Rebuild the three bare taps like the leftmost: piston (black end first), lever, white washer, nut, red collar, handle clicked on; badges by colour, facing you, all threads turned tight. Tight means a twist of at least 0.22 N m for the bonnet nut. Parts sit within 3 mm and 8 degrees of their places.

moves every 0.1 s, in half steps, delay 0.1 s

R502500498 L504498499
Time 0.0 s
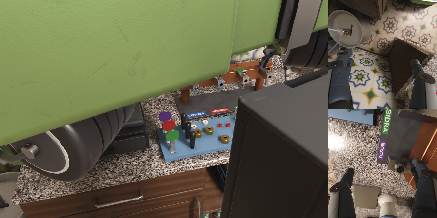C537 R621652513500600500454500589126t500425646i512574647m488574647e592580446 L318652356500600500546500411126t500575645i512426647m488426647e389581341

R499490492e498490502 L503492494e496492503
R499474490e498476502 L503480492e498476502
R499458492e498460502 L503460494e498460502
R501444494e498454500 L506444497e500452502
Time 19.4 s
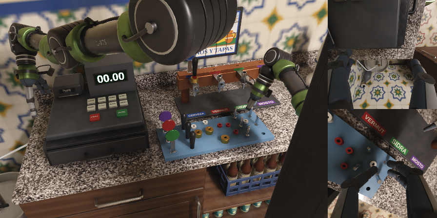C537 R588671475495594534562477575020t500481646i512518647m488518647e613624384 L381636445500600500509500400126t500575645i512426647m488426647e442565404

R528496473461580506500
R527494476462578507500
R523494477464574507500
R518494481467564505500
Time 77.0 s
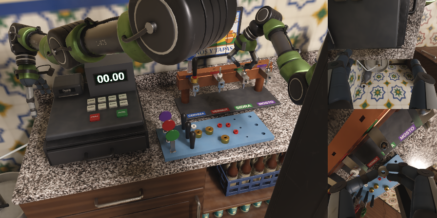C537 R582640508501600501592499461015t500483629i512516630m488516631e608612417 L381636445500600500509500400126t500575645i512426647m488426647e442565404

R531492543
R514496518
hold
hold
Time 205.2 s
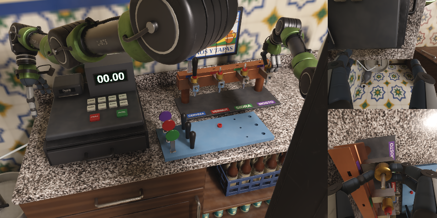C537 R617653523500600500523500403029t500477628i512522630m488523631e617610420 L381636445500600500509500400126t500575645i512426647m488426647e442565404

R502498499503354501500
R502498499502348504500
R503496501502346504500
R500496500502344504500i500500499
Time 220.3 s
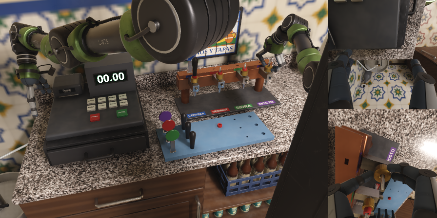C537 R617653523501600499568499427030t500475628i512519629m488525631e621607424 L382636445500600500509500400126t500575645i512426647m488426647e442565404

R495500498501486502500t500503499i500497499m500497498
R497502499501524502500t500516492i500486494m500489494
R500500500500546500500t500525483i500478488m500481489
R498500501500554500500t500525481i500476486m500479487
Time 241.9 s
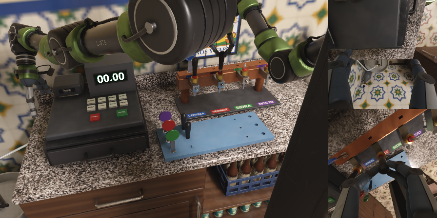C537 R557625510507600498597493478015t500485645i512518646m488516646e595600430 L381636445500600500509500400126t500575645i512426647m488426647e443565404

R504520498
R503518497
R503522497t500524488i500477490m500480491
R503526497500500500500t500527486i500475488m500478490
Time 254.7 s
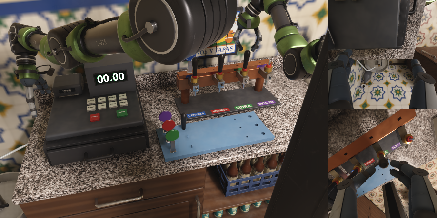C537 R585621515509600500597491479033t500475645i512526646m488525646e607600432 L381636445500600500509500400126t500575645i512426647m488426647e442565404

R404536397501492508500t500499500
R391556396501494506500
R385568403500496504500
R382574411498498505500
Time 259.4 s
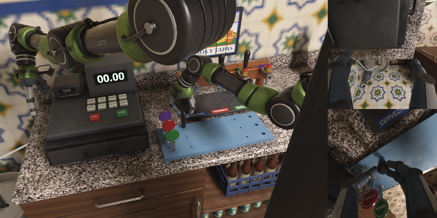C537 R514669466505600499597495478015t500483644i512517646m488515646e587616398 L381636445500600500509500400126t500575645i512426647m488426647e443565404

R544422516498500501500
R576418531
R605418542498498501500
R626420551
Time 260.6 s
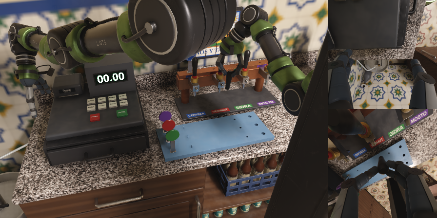C537 R566635489503600499598496480015t500483644i512517646m488515646e602615409 L381636445500600500509500400126t500575645i512426647m488426647e443565404

R643448570
R640450575t500518493i500483493m500485494
R638452580
R634456586502502499500
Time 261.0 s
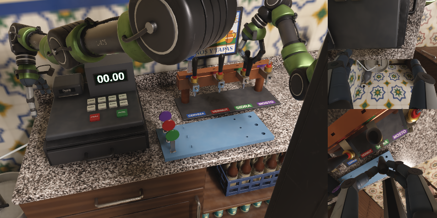C537 R589627501503600498598497481015t500483644i512516646m488515646e610610420 L381636445500600500509500400126t500575645i512426647m488426647e442565404

R632462592501504497500
R619468591501504497500
R602476581501504497500
R573484560
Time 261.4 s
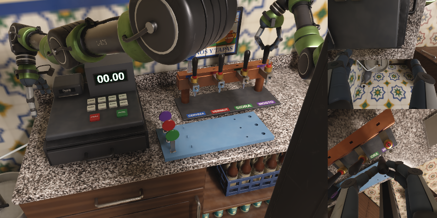C537 R609621516504600498598496479015t500483644i512516646m488515646e619600432 L381636445500600500509500400126t500575645i512426647m488426647e442565404

R543490534
hold
hold
hold
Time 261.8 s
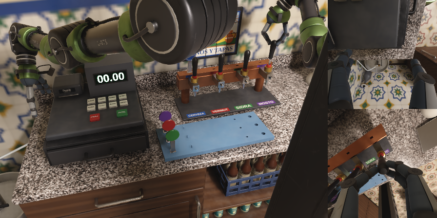C537 R617619522504600499598495478015t500483644i512516646m488515646e623594438 L381636445500600500509500400126t500575645i512426647m488426647e442565404

R501498497502500499500
hold
hold
R501502497501500497500t500521490i500480491m500483493
R499504498502500495500t500526487i500476489m500479491
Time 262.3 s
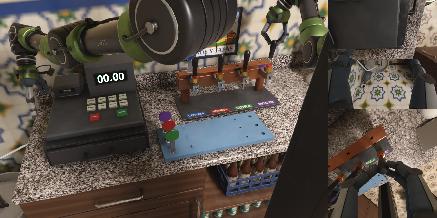C537 R616619522505600499597495478015t500483644i512516646m488515646e623594438 L381636445500600500509500400126t500575645i512426647m488426647e442565404

R498510496t500527486i500476488m500478490
R499514498i500475488
R501518497
R501522497
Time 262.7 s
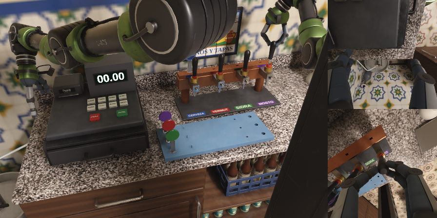C537 R616621523507600500597493478015t500484644i512516646m488514646e622595438 L381636445500600500509500400126t500575645i512426647m488426647e442565404

R503526497
R503528497
R503526497
R501522497
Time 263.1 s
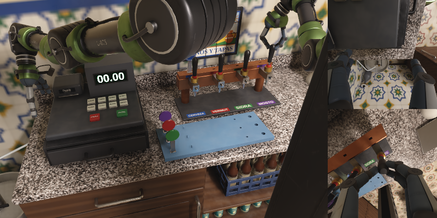C537 R616625523507600500597493478015t500484644i512516646m488514646e622596437 L381636445500600500509500400126t500575645i512426647m488426647e442565404

R501518497
R501518497
R503524497
R504528498
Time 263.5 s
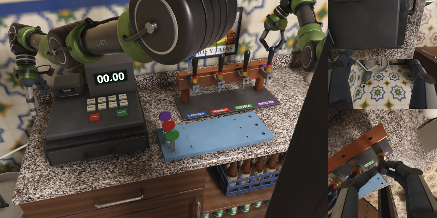C537 R616627522507600501597493478014t500484644i512516646m488514646e622596436 L381636445500600500509500400126t500575645i512426647m488426647e442565404

R504530498
Rt500527486i500477490
hold
hold
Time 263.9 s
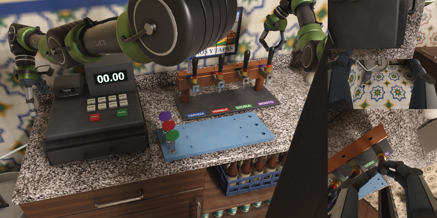C537 R616627522508600501597493478014t500484643i512516646m488514645e622596436 L381636444500600500509500400126t500575645i512426647m488426647e442565404

R505534496t500533480i500470485m500472486
R505538496t500534479i500469485m500471486
Ri500469484m500471485
R503536497t500534479
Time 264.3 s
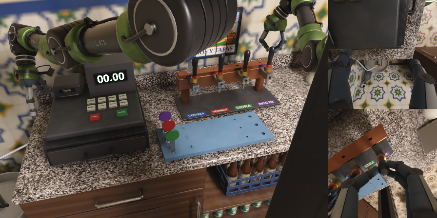C537 R616628523508600501597493478014t500485643i512517646m488515645e622596436 L381636444500600500509500400126t500575645i512426647m488426647e443565405

hold
hold
hold
R505536496
R505528496
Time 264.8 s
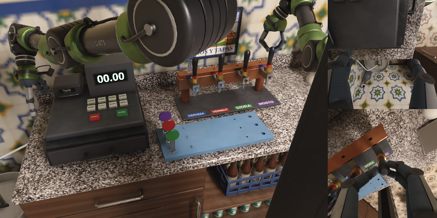C537 R616628523508600501597492478014t500486642i512517645m488515645e622596436 L381636444500600500509500400126t500575645i512426647m488426647e443565405

R505516496
R505504496
R505494496
R503490497
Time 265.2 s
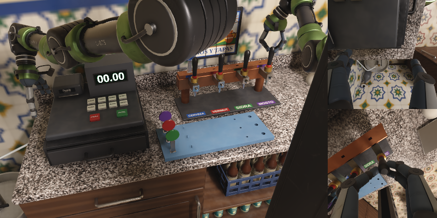C537 R616628523508600501597492478014t500485642i512517645m488515645e622596436 L381636445500600500509500400126t500575645i512426647m488426647e443565405

hold
hold
hold
hold
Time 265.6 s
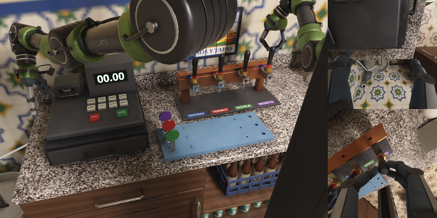C537 R616627523507600500597493478014t500485643i512517646m488515645e622596436 L381636445500600500509500400126t500575645i512426647m488426647e442565404

hold
R502498499t500526486i500475490m500477490
R502500499t500510496i500491497m500492497
R501498497t500499500i500501500m500501500
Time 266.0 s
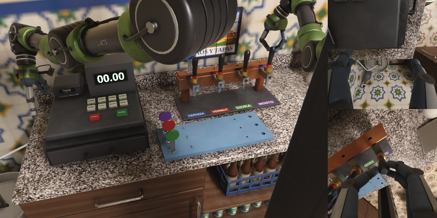C537 R616627523507600500597493478014t500485643i512517646m488515645e622596436 L381636445500600500509500400126t500575645i512426647m488426647e442565404

R500494496t500498500i500502500m500502500
R501476497t500497500i500503500m500503500
R499458494t500500501i500497499m500499500
R483454481503496501500t500511497i500487496m500489497
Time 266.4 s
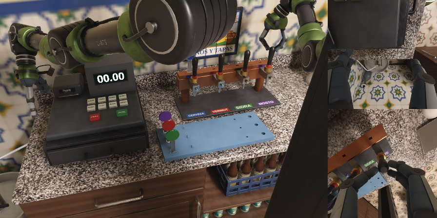C537 R616625523507600500597493478020t500482643i512520646m488518646e622596436 L381636445500600500509500400126t500575645i512426647m488426647e442565404

R459466461505490502500t500524489i500478491m500479492
R430484438508484503500t500498502i500501501m500502501
R426496434508484503500t500490505
R448502450
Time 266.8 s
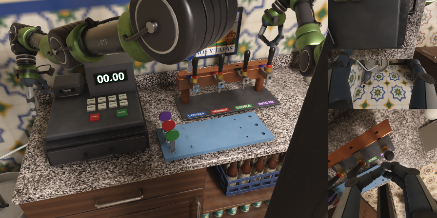C537 R609620517506600504599495484000t500492641i512509643m488509643e619599434 L381636445500600500509500400126t500575645i512426647m488426647e442565404

R476502473
hold
hold
hold
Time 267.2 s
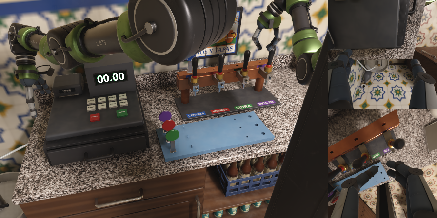C537 R603620512506600506599495487018t500482645i512517646m488517646e617603429 L381636445500600500509500400126t500575645i512426647m488426647e442565404

R476510473501494502500
R445520447503486501500
R412532420504478500500
R392538405505472502500
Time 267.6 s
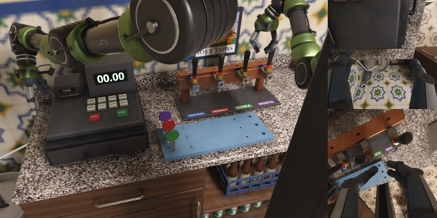C537 R598622508505600507600496491019t500482645i512517646m488517646e615605427 L381636445500600500509500400126t500575645i512426647m488426647e442565404

R383544398503466503500
R379548395502462504500
R379550395501458502500
R381550394501456502500
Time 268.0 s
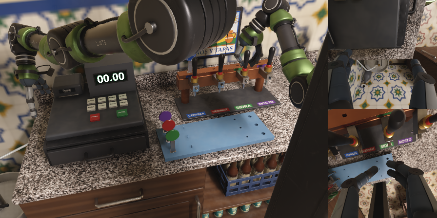C537 R579630492502600510599497510019t500482646i512517646m488517646e609613414 L381636445500600500509500400126t500575645i512426647m488426647e442565404

R381548394500454500500
R380548392498452501500
R379548393498450501500
R380548392497450499500
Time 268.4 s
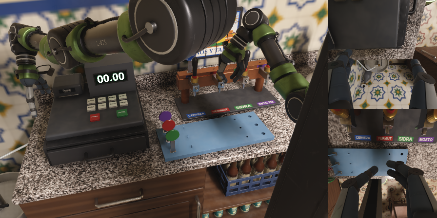C537 R558638474500599510593496536019t500482646i512517646m488517646e603618403 L381636445500600500509500400126t500575645i512426647m488426647e443565404

R380550392497450499500
R381548394497450499500
R379550395496452500500
R379550395496454500500
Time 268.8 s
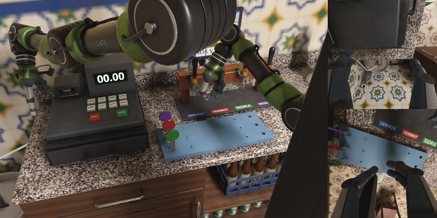C537 R538646457499600509579496561019t500482646i512517646m488517646e598620395 L381636445500600500509500400126t500575645i512426647m488426647e443565404

R379550395497456499500
R382550396499458498500
R390546405499464498500
R405540421499470498500
